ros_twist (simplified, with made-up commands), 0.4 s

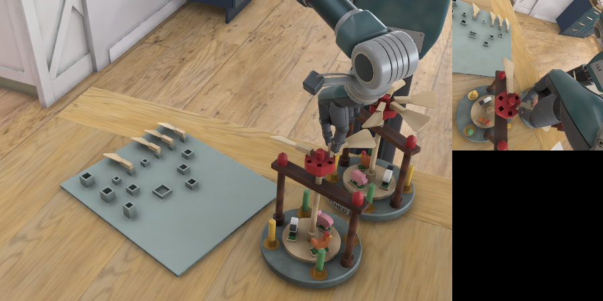R 521 -4 265, 7 7 -99, -75 -66 -10, 0, tips 17 35 124, 17 56 126, 6 46 63, -10 43 56, -22 42 51. Base. Camera 1322 143 869, -72 -32 -62, -40 92 0

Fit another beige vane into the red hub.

twist: {linear: {x: 0.000, y: 0.002, z: -0.005}, angular: {x: -0.03, y: 0.01, z: 0.00}}
gripper: {position: 0.000}
thumb: {thumb_x: 0.000, thumb_y: 0.000, thumb_z: 0.000}
index: {index_x: 0.000, index_y: 0.000, index_z: 0.000}
middle: {middle_x: 0.000, middle_y: 0.000, middle_z: 0.000}
ring: {ring_x: 0.000, ring_y: 0.000, ring_z: 0.000}
little: {little_x: 0.000, little_y: 0.000, little_z: 0.000}
cmd_vel: {linear: {x: 0.000, y: 0.000}, angular: {z: 0.000}}
